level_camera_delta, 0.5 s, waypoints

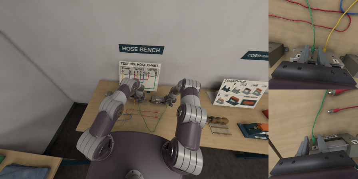R 343 822 458, 0 100 1, -99 0 11, 30. L 49 827 497, 0 100 0, -99 0 12, 29. Base. Camera 900, 0 78 62, 100 0 0

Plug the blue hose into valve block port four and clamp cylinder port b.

R472486424 L494483447501500500500
